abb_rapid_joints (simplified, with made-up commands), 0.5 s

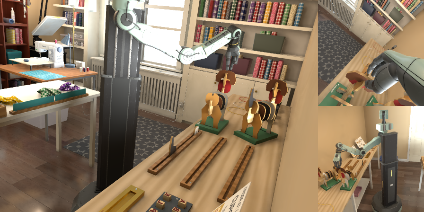R joints -98 61 65 23 -99 -37, -108 720 394, 6 -2 -100, -80 59 -6, 22, tips 19 35 148, 31 76 150, 8 77 150, -13 49 72. Torso joints 765. Base. Camera 1537 -10 632, -94 16 -31, 13 99 11
MoveAbsJ [-97.9,60.7,64.8,22.7,-99.4,-37.1], v10, fine, tool0;
g_MoveTo 22.3;
Set_thumb [19.0,35.1,148.2];
Set_index [30.9,76.0,149.8];
Set_middle [7.5,76.8,149.8];
Set_ring [-13.4,49.0,72.2];
Set_torso [764.7];
Set_base [0.0,0.0,0.0];

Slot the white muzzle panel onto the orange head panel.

MoveAbsJ [-98.0,63.4,64.3,22.8,-101.2,-36.2], v60, fine, tool0;
g_MoveTo 24.6;
Set_thumb [19.1,33.8,148.1];
Set_index [30.9,77.1,149.8];
Set_middle [7.4,78.0,149.8];
Set_ring [-13.4,48.7,79.4];
Set_base [0.1,0.0,0.0];
